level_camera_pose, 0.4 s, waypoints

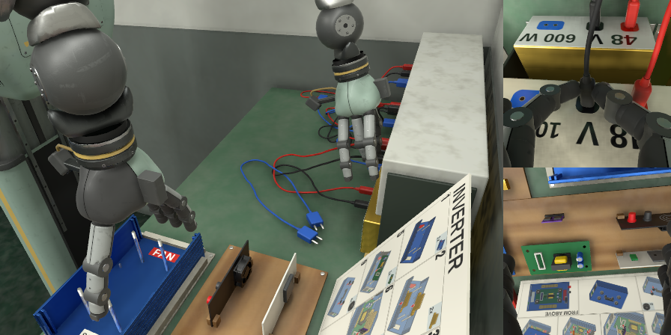R -159 352 336, 0 100 0, 42 0 91, 126, tips 0 -75 145, 23 74 147, 0 74 147, -23 74 147. L 194 411 620, 27 93 -23, 50 7 86, 8, tips 0 13 144, 23 -77 145, 0 -13 147, -23 -78 145. Base. Camera 567, -4 57 82, 100 7 0
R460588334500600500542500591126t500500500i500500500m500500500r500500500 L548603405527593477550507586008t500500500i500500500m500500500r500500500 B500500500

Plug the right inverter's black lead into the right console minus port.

L548603405527594477551507586015t500504500i500497499m500495500r500497499
